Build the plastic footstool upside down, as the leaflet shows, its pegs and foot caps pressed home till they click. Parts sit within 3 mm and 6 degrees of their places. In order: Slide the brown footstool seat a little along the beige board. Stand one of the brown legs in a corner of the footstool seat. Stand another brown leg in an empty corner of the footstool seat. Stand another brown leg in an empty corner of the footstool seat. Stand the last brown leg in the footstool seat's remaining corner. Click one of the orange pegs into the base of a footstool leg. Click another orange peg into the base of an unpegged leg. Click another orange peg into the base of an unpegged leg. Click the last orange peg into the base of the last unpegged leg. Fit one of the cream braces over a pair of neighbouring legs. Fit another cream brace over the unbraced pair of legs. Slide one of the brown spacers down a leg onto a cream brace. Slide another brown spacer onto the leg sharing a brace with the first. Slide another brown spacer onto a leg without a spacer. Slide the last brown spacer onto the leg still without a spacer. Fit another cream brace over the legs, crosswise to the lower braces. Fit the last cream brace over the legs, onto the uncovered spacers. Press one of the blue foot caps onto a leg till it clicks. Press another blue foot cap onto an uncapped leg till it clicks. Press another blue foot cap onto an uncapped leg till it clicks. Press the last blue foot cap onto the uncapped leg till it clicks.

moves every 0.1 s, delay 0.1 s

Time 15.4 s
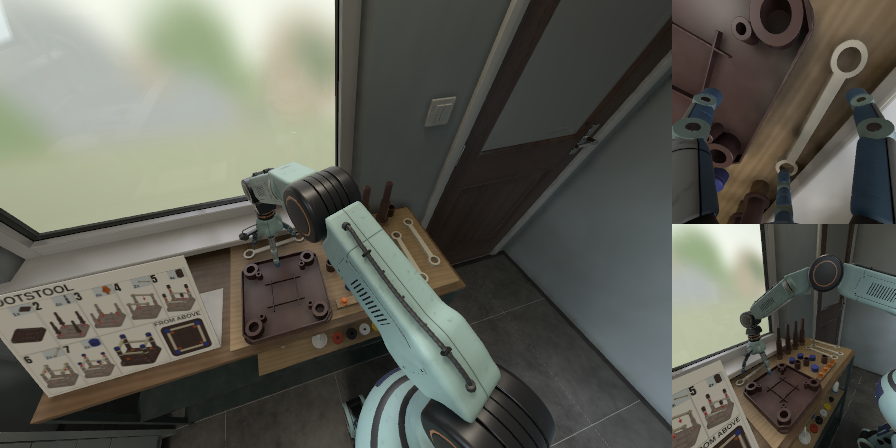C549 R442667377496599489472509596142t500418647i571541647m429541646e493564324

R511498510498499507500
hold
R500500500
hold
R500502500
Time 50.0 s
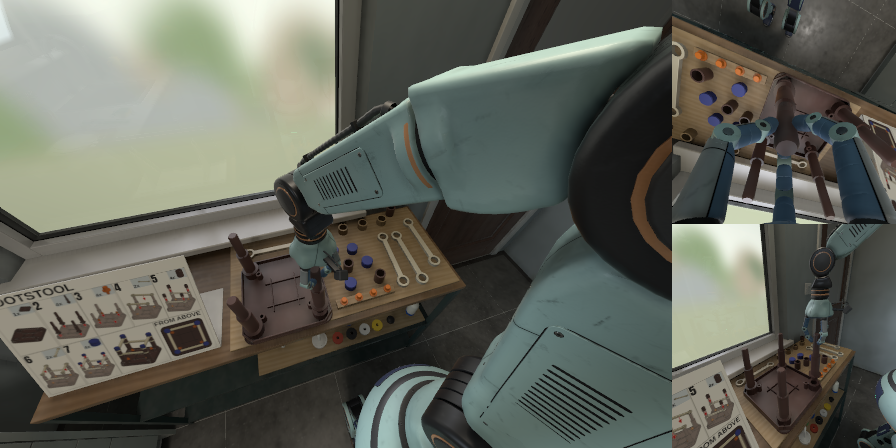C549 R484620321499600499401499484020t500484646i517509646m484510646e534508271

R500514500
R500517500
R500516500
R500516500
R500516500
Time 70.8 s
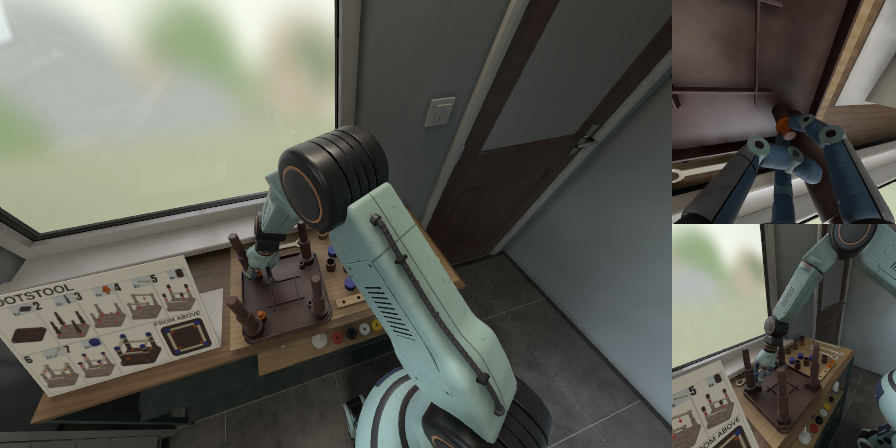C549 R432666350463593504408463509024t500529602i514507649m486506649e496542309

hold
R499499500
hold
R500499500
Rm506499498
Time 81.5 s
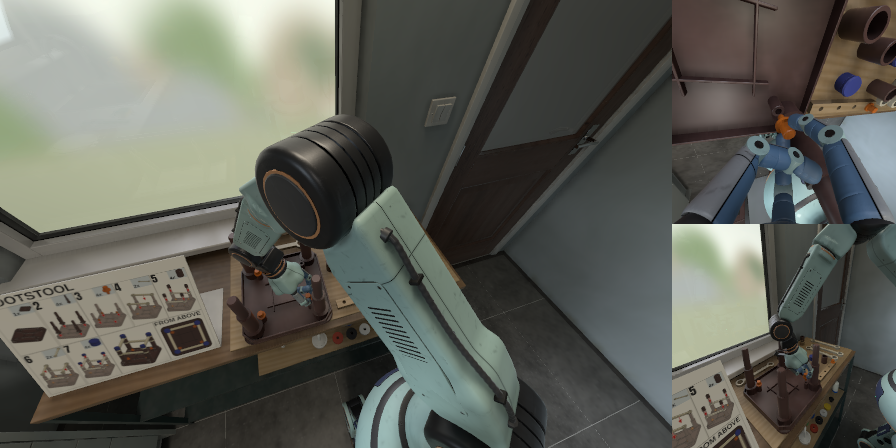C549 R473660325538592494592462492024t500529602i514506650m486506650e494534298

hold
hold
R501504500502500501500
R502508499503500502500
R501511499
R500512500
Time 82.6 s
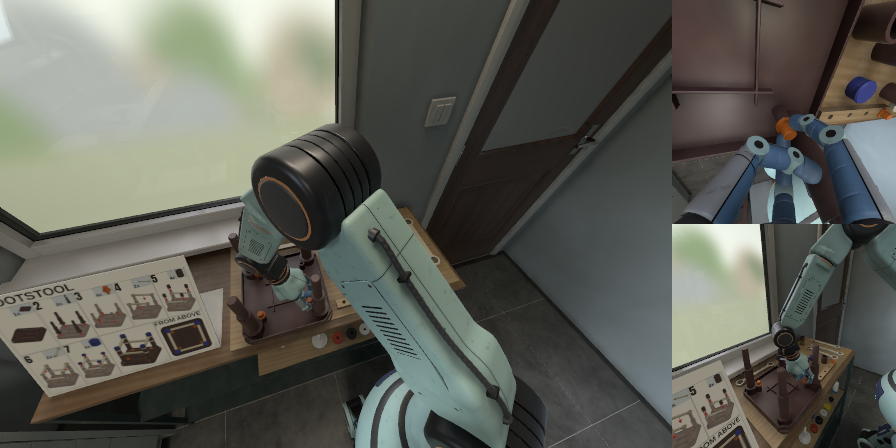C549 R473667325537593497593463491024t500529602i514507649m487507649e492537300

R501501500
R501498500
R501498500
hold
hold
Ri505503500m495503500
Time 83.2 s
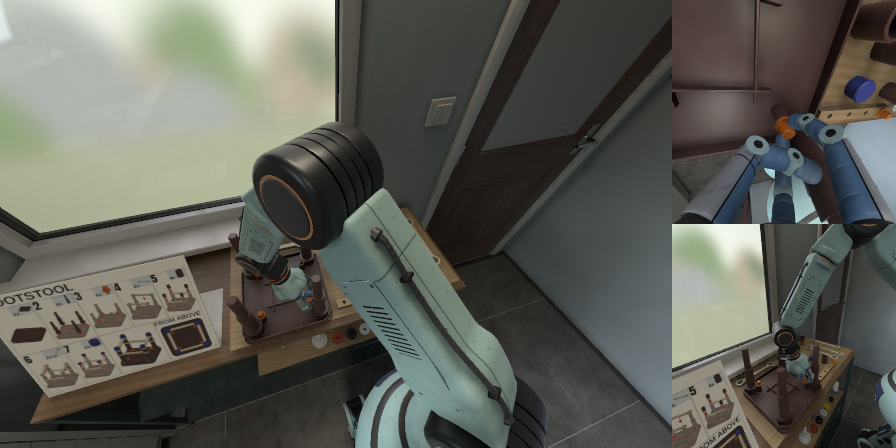C549 R474666325536593496593464491024t500529602i515506649m486506649e492537300

hold
R500499500
Ri504503499m496503499
Ri504504499m496504499
Ri504504499m496504499
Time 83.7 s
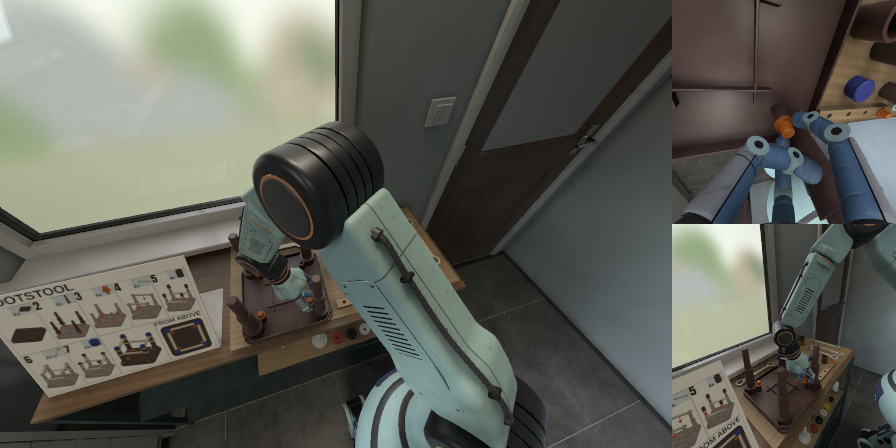C549 R474666325536593496593464491032t500529602i520509649m481509649e493536300

Ri504504499m496503499
Ri503503499m496503499
Ri502502499m497502499
Ri501501499
hold
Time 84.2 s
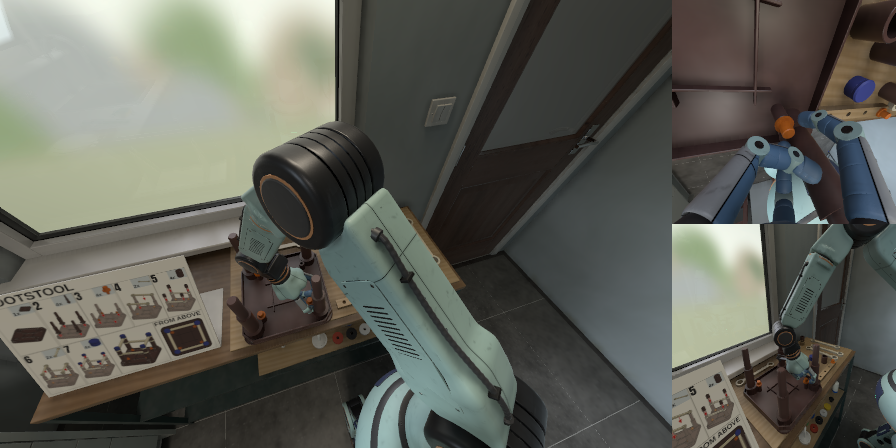C549 R474666325536593496593463491040t500529602i524514647m476514647e493536300

hold
R500487500
R500472500501501500500
R499459499
R498452498500501499500
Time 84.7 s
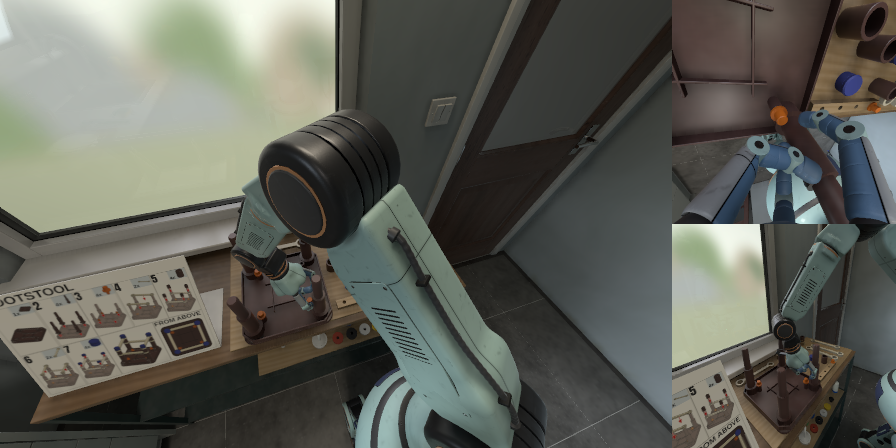C549 R474655325536593497593464490041t500529603i524514647m476514647e497530296

R497447497499502499500
R497446496499502499500
R498446495499502499500
R502448495500503499500
R517460497500504499500
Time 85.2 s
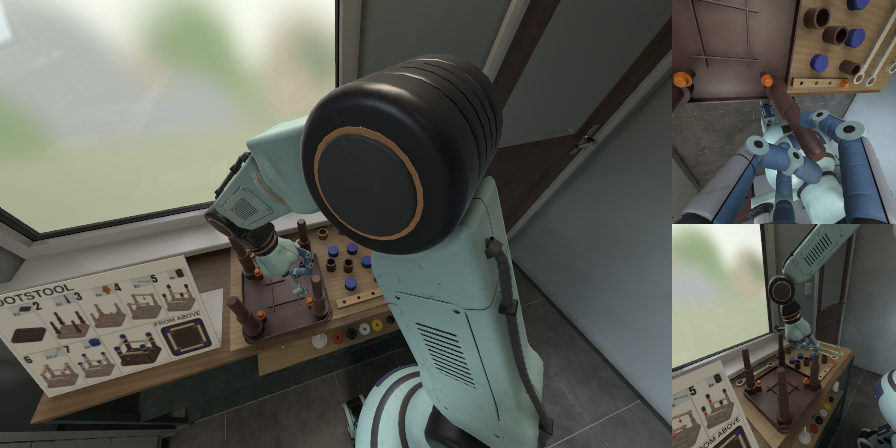C549 R473626323536593496592463486041t500529602i524514647m475514647e510518285

R534474501499504498500
R545494506499503498500
R549510511499503499500
R548519513
R545523513500502499500
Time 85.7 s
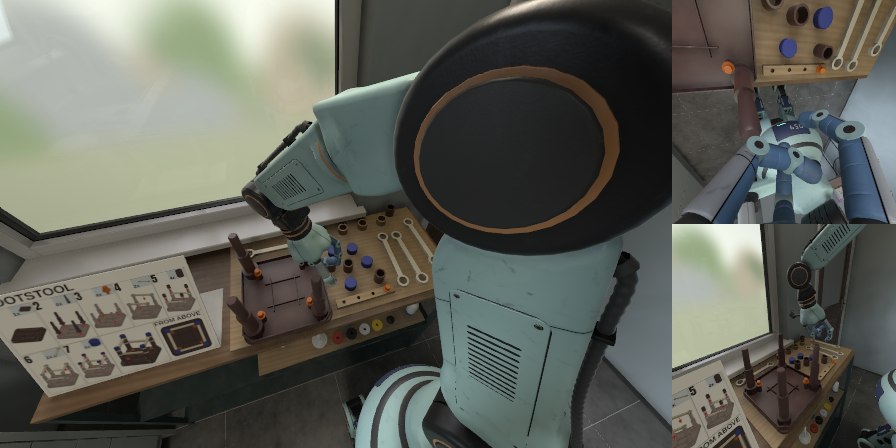C549 R496624327537593492591462482041t500529602i524514647m475514647e522513283

R544527513
R543529514500501499500
R541531514500501499500
R539533514501501499500
R537536513501501499500
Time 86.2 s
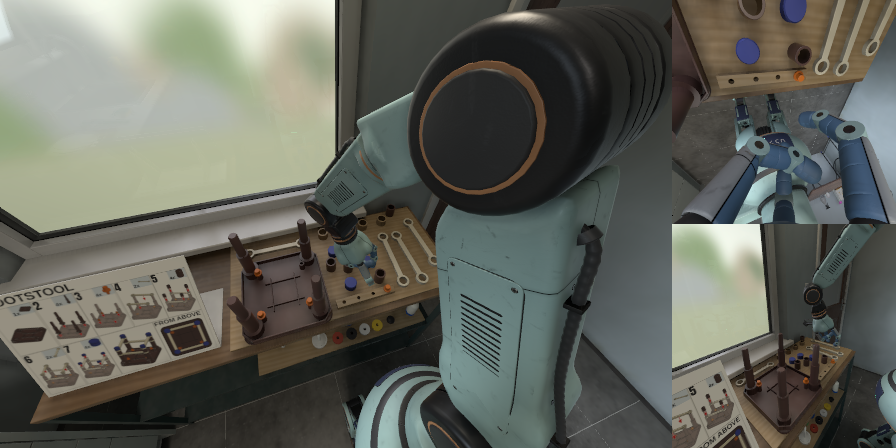C549 R520641334538592490589461479041t500529602i524514647m475514647e525516293

R534538513501501500500
R531542512501502500500
R525543510
R515537507500501499500
R507528504
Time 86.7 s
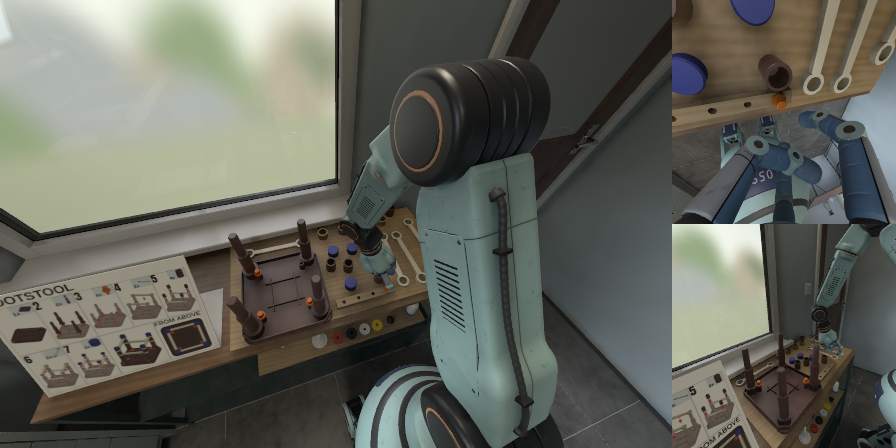C549 R535662340538592489588460476041t500529603i524514647m475514647e525527310

R502515501501500500500
hold
hold
hold
R500508500
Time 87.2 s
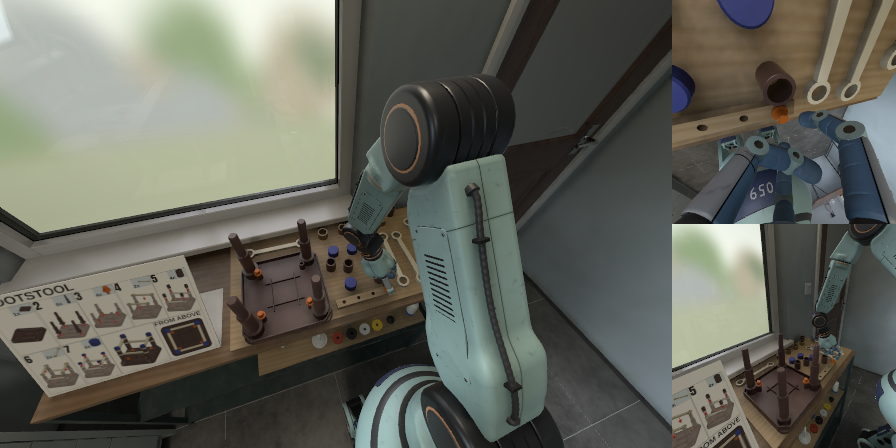C549 R536666340538592489588460475041t500529602i524514647m475514647e524529313

R500516500
R500518501
R500515501
R500509500
hold
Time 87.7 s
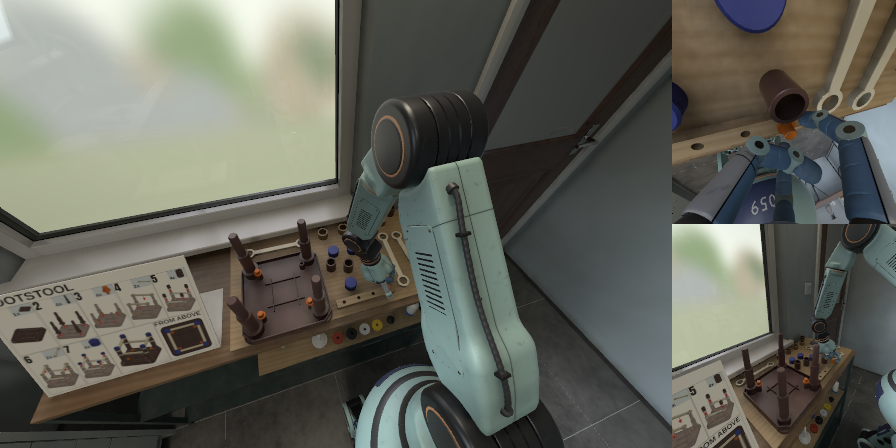C549 R536674340538592489588460476041t500529602i524514647m475514647e523535318

hold
hold
Ri495497501m506497500
Rm505497501
hold
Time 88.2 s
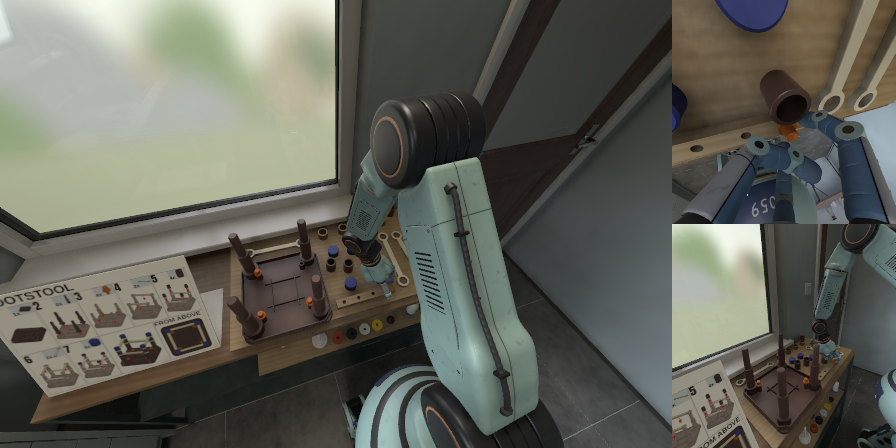C549 R536674340538592490588460475036t500529603i522512648m479512647e523535318

Ri495498501m505497501
Ri495497501m505497501
hold
Ri495497500m505497500
Ri493496499m506496499
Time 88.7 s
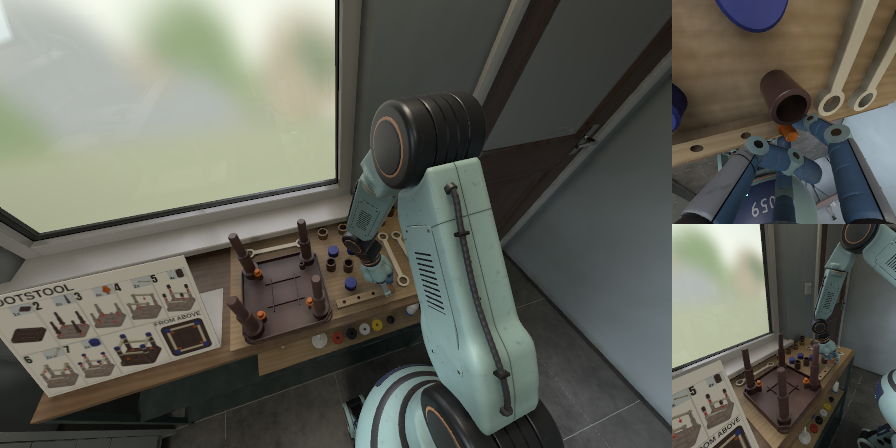C549 R536674340538592490588460475027t500529602i516509649m484509649e523535318

Ri493496498m507496498
Ri492496498m507496498
Ri492496497m508497498
Ri492497497
R499500500
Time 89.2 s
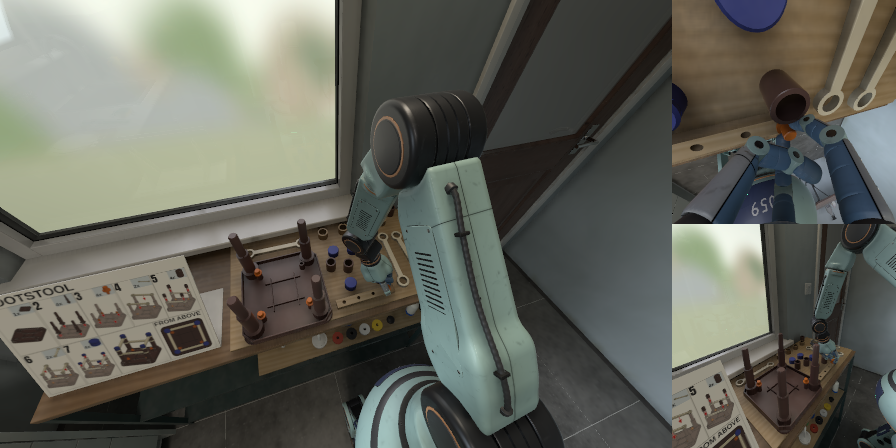C549 R536673340539592490588460475024t500529602i514507649m486507650e523535318

R499491500
R499481500500499500500
R497481501500494500500
R494487503500488500500
R486491506500485500500
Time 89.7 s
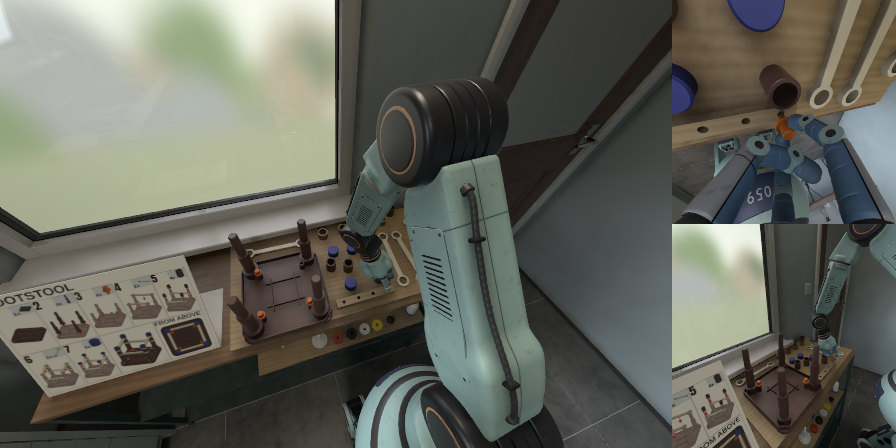C549 R534666341539592493590460484024t500529602i514506649m486506650e523529313

R477492508500483500500
R468492509500482501500
R463493508499483501500
R457494506499483500500
R452495504500482500500
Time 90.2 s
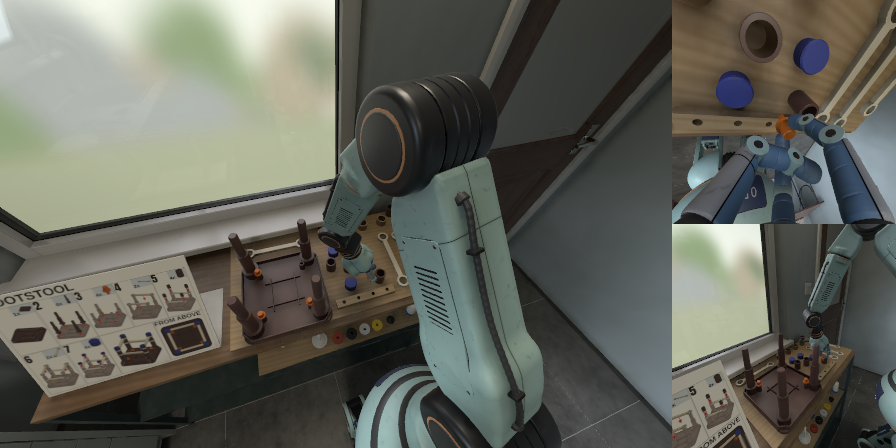C549 R516662345539592506591461514023t500529603i514506649m486506650e515528307

R451496502500483501500
R451495500500483501500
R450495500500483501500
R450495502500483501500
R451496505499483501500
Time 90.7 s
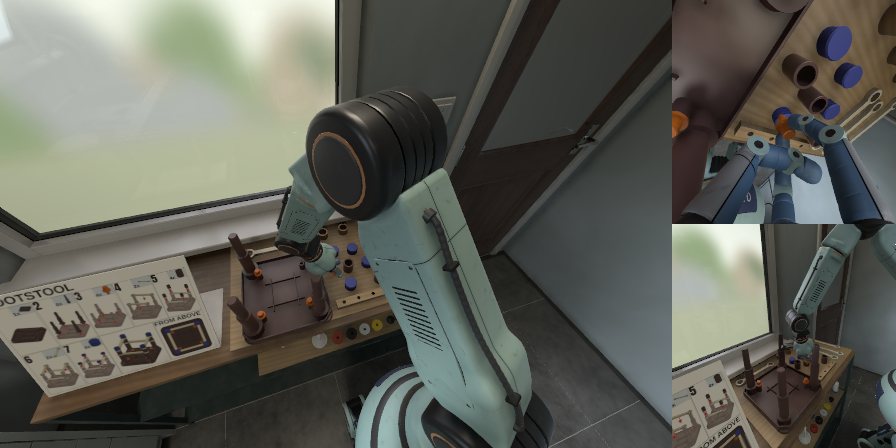C549 R488659346535592518581461543024t500529602i514506649m486506650e503530302

R454496508499483501500
R460496513499483501500
R465498518500482501500
R472501521500482502500
R480504521500483501500
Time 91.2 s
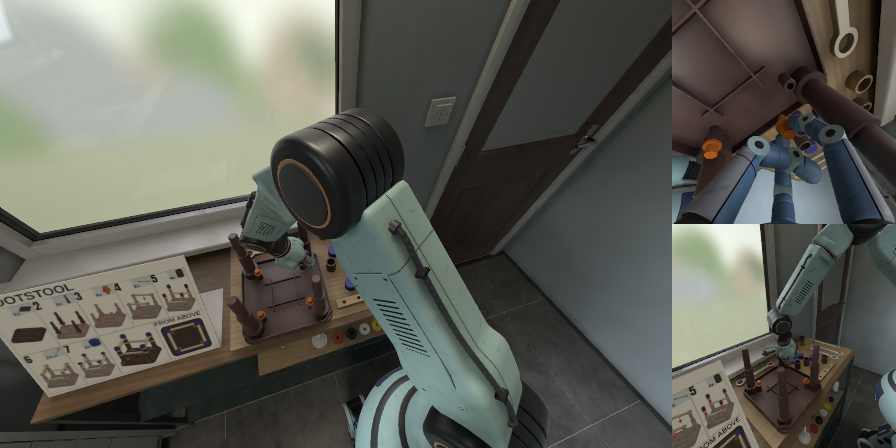C549 R467658354526593527563463568024t500529602i514506649m486506650e496535301

R489507515500487501500
R495508508500491501500
R499505503500495501500
hold
hold
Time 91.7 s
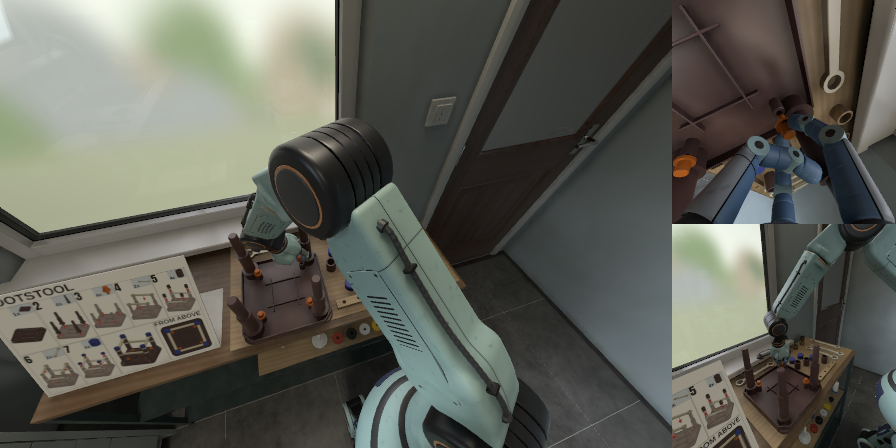C549 R464661359521593530553463577023t500529603i514506649m486506650e495537304

hold
R500505501500500499500
R500510501499500499500
R500512500
R500511500
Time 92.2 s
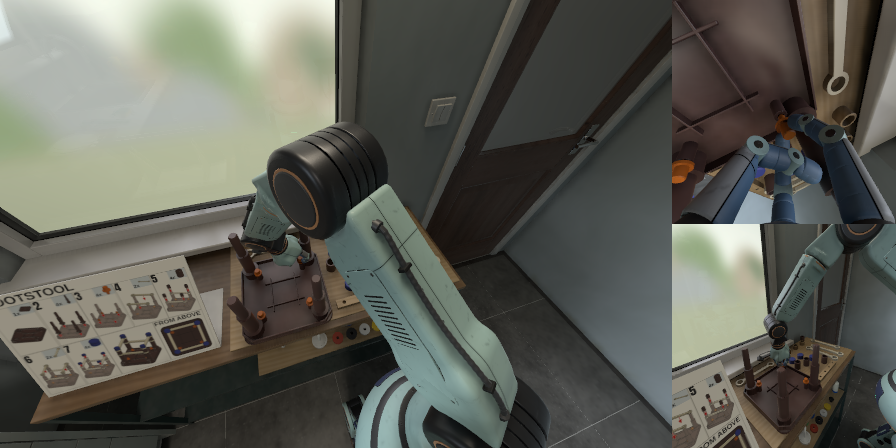C549 R464664359522593529553463577023t500529602i514506649m486506650e494539305

R499512500
R499511501
R500510500m506498498
Ri494498498m506497498
Rm506498498
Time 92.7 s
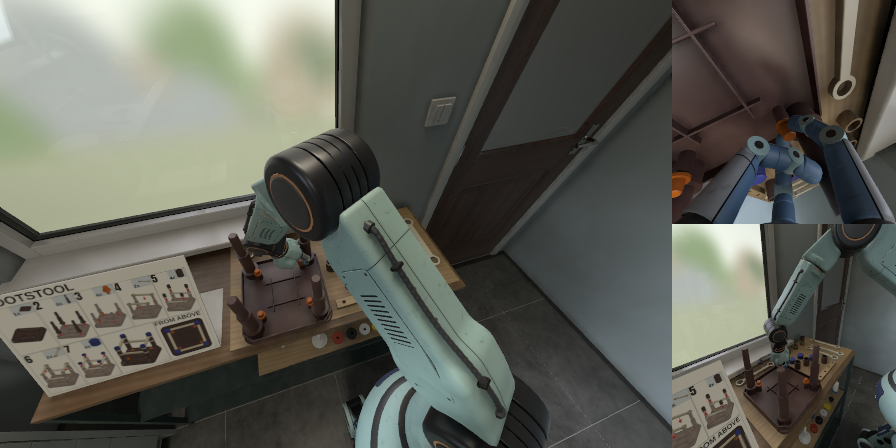C549 R464667359522593530553463577024t500529602i513506649m485507650e493541306

hold
hold
R500501501
R500498501
R500497501
hold
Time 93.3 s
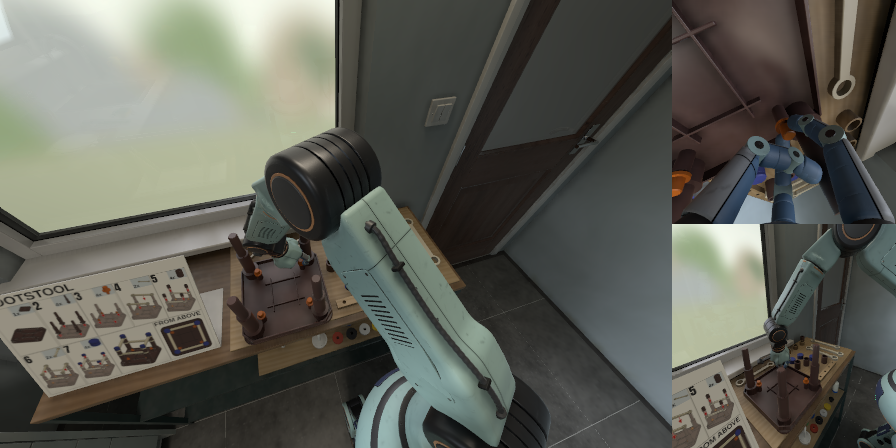C549 R464666359522593529553463577024t500529602i513505649m485506650e493541306

hold
hold
Ri505503500m495503500
hold
hold
Ri505503499m496503499
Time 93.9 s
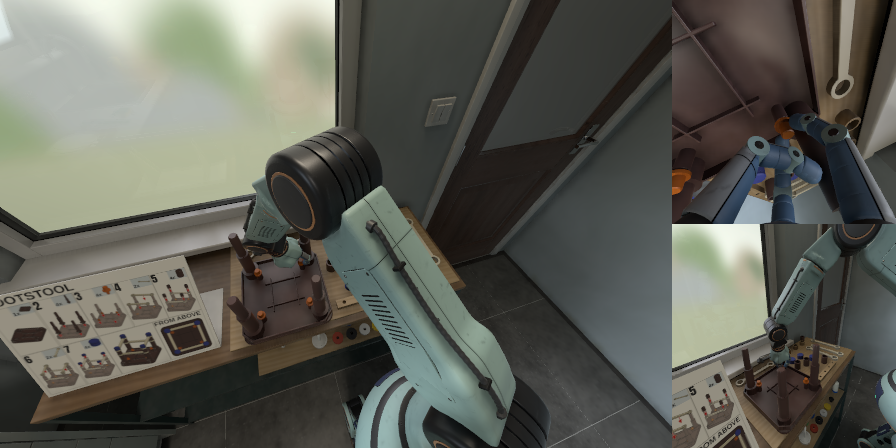C549 R464666359522593529553464577030t500529602i517508649m481508650e493540306

Ri504504499m496504499
Ri504504499m496504499
Ri504504499m496504499
Ri504503499m497503499
Rm498502498
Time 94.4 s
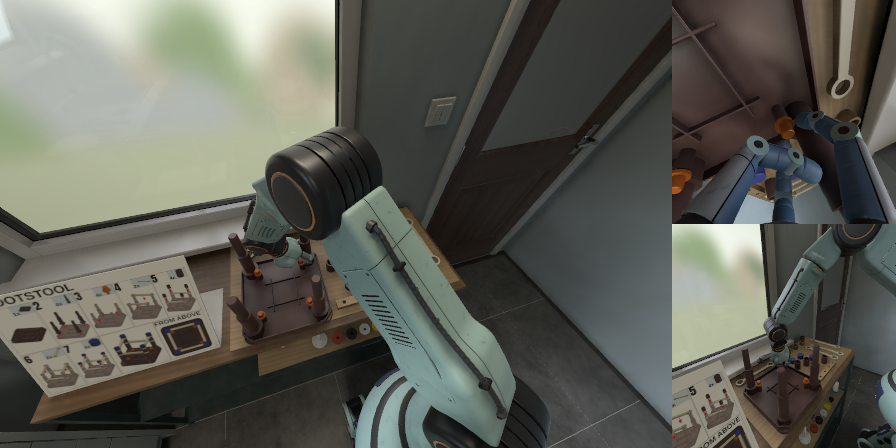C549 R464666359522593529553464577038t500529603i522512647m476513648e493540306

Ri502502500
hold
Ri501501500
R500498500t500488519i497498500m504498500
R500489499t500454541i502501500m499501500
R502481496499502500500t500445540
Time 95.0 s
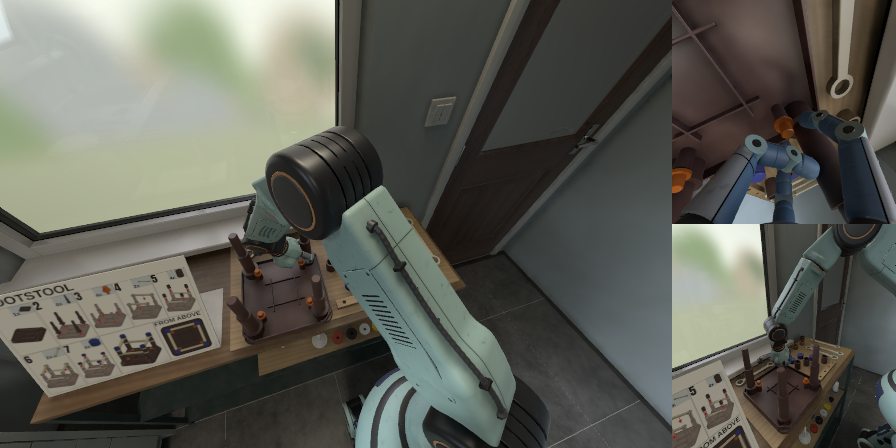C549 R464664359522593529553464577031t500517621i523513647m477513647e494539305

R508481481497507502500t500455525
R517485468495511504500t500476508
R529492469495513504500
R541498477495514504500
R547502492496512504500
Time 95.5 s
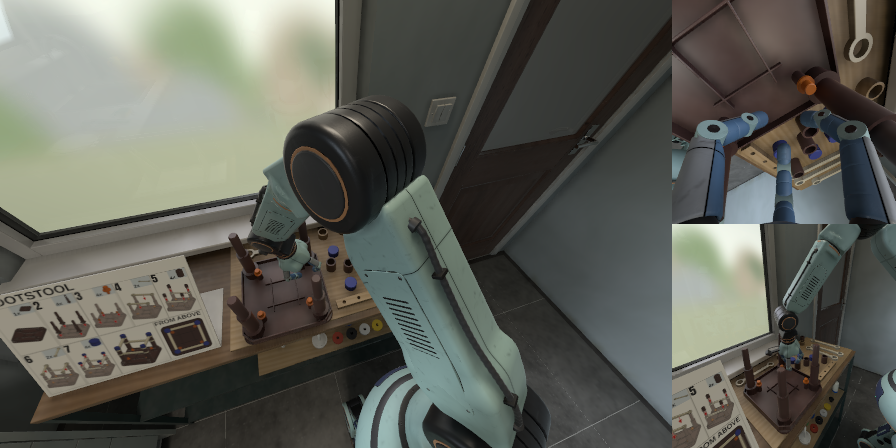C549 R476657346520596519569473567044t500470647i526515647m474515647e504528299

R550503504496511504500
R549504512496510504500
R548504517497509503500
R547505520498508503500
R545505521498507503500
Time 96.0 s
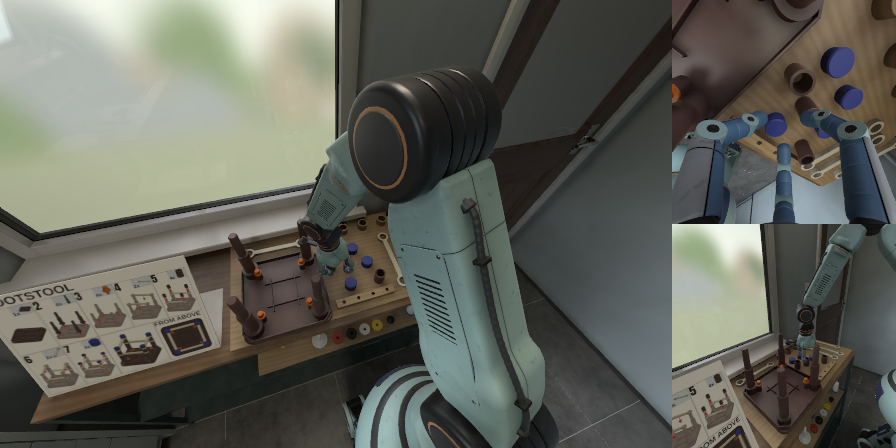C549 R503660353515598510582482555044t500470647i526515647m474515647e518526305

R544505522498507502500
R545505524499507502500
R543505525499507503500
R543506525499508503500
R544507525499508503500
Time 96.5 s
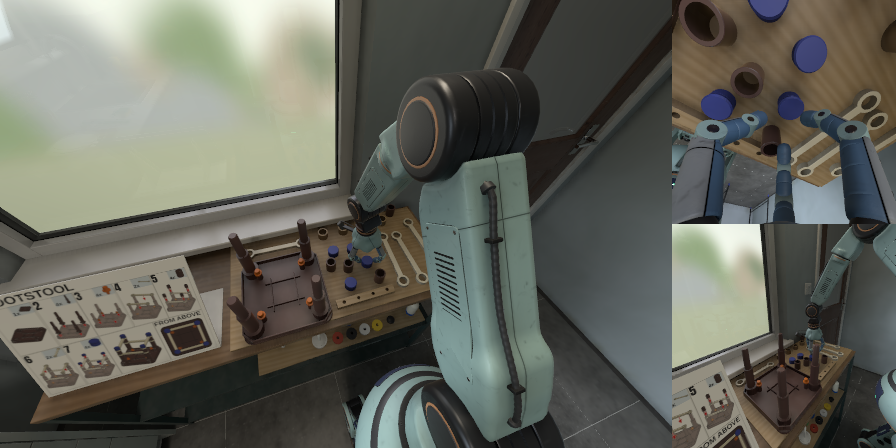C549 R527663366510599505589489543044t500470647i526515647m474515647e531529315

R544508524499509504500
R543510521498510504500
R539512517498511505500
R527512511499510504500
R514510505500508503500
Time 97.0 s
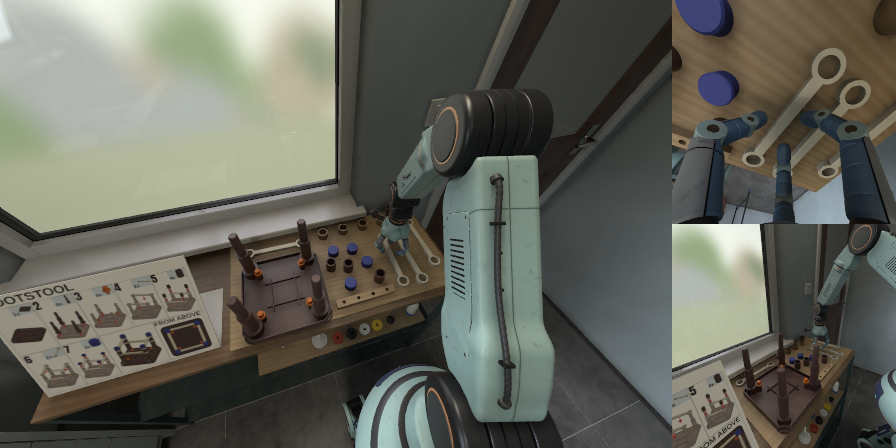C549 R548669376502600500596498526044t500470647i526515647m474515647e544536324

R504505501
hold
R500500500500501500500
hold
R500500500500500500500
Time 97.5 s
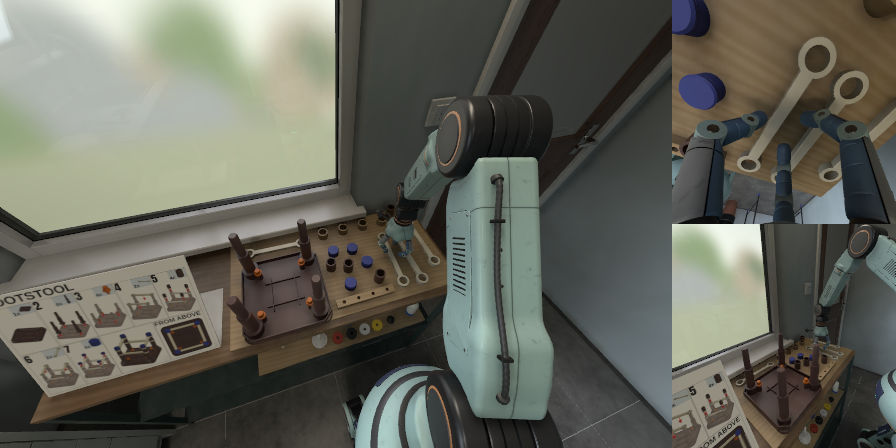C549 R549670376500600500598500522044t500470647i526515647m474515647e546537325

R500501500
R499508500
R499515500
R499518500
R500516500
R500510499
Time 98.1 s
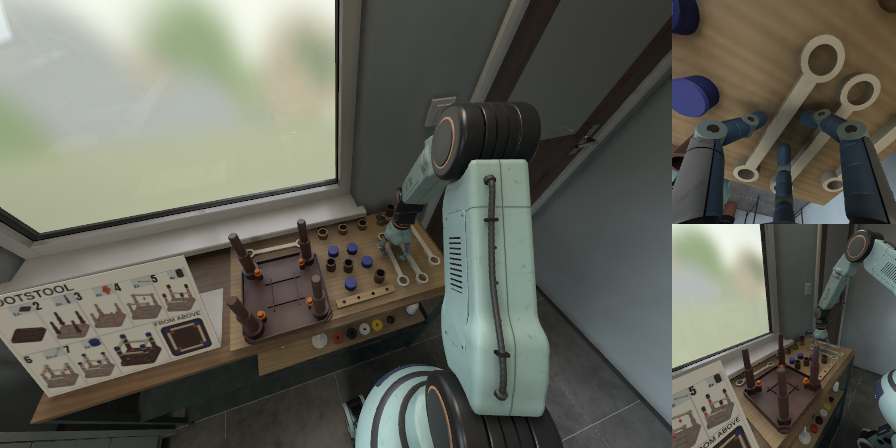C549 R548676376500600500597500522044t500470647i526515647m474515647e546542328

hold
hold
R500500500
hold
Rt500506502
hold
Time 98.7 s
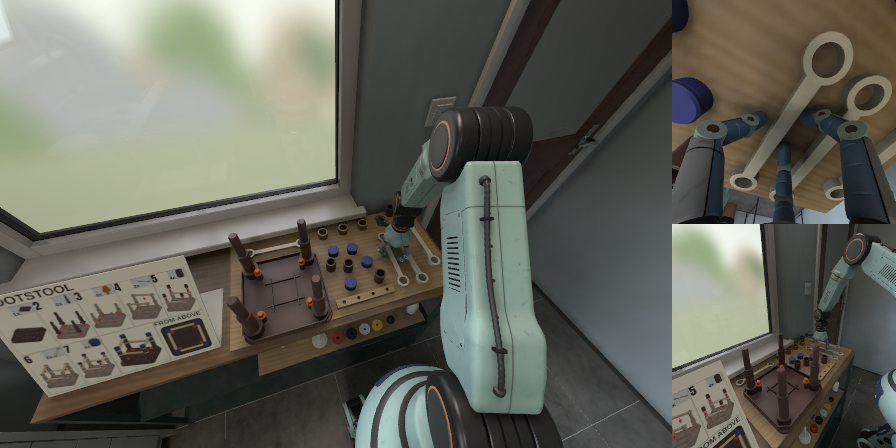C549 R549678376500600500597500523044t500471647i526515647m474515647e546542329

Rt500506502
Rt500507501
Rt500507501
Rt500508500
Rt500508500
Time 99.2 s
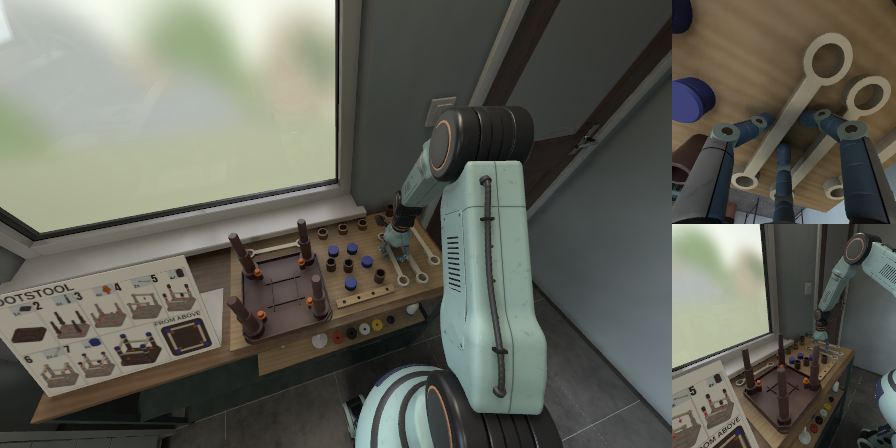C549 R548677376500600500597500523038t500479650i526515647m474515647e546542329

Rt500510499
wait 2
Rt500504499
Rm500499500
hold
R501496500
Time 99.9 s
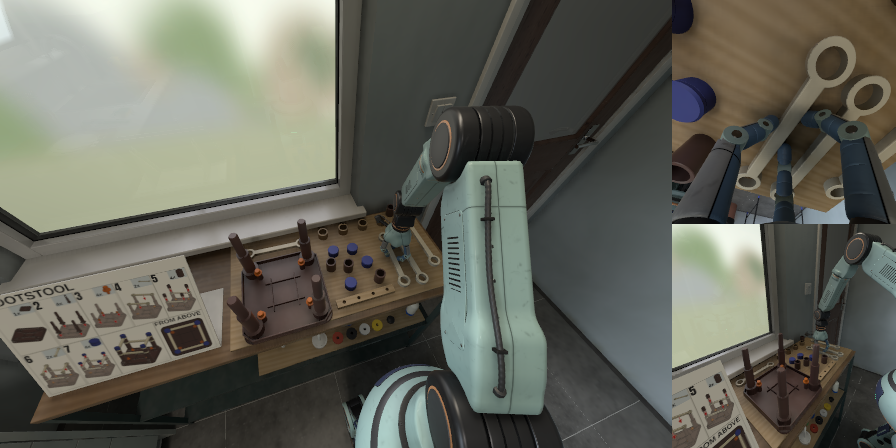C549 R548677376500600500597500523035t500484650i526516647m474516647e546542329

R501485500i500498499
R495471499t500504499m500498500
R486460496500499500500
R476456494
R469459491
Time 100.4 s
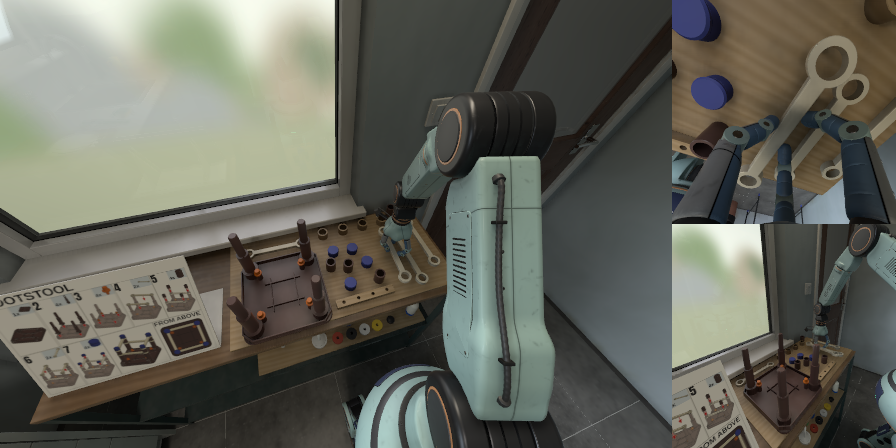C549 R544663375500600501597500523035t500485651i526516646m474516647e543531319

R464460490
R462463489
R460464489500499500500
R459466489
R457467489
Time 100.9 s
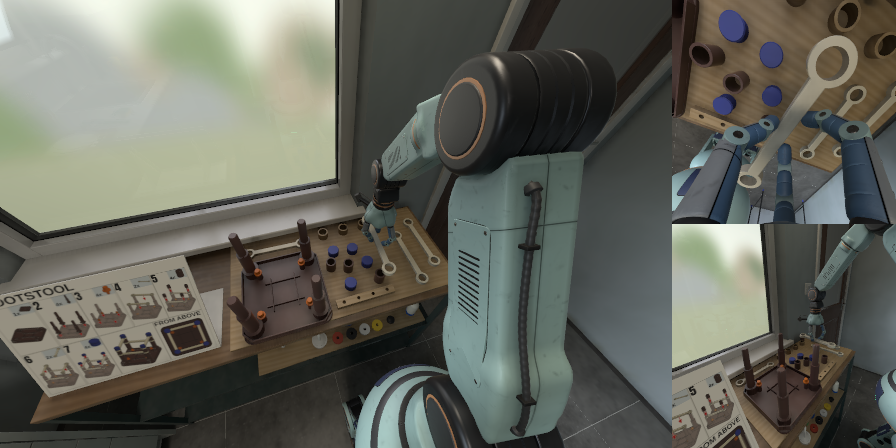C549 R524642369501600501597499524035t500485651i526516646m474516647e535520303

R457469488
R457469488499499501500
R456470487
R455473487
R453475485
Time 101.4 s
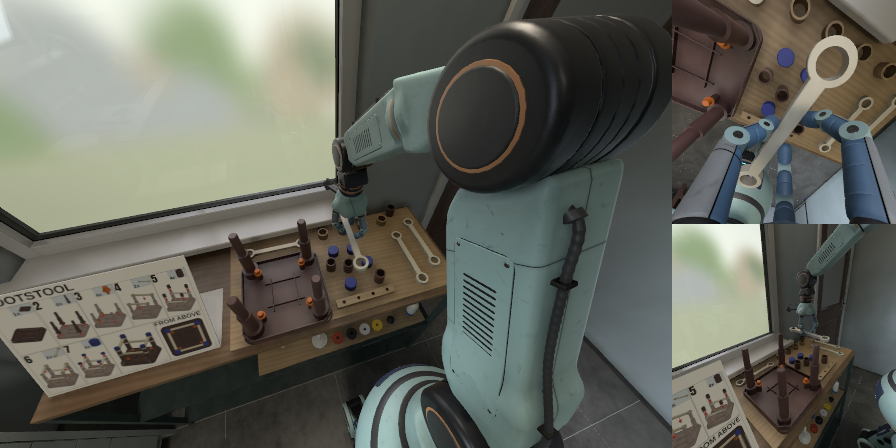C549 R500625362500600501597500525035t500485651i526516646m474516647e529516293

R453477485499499500500
R452480484
R451484483
R450487482
R449490481500499501500
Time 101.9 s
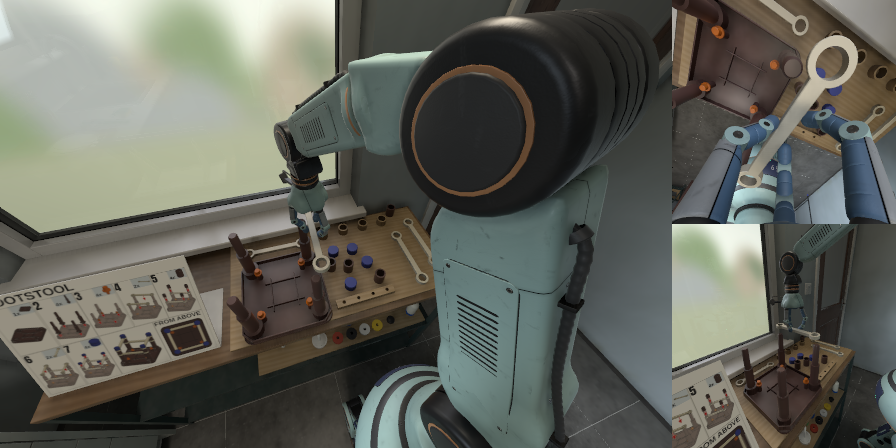C549 R474614353501600500597499526035t500485651i526516646m474516647e521516290

R449493480
R450497480
R450500480
R450503479
R452506479500499501500
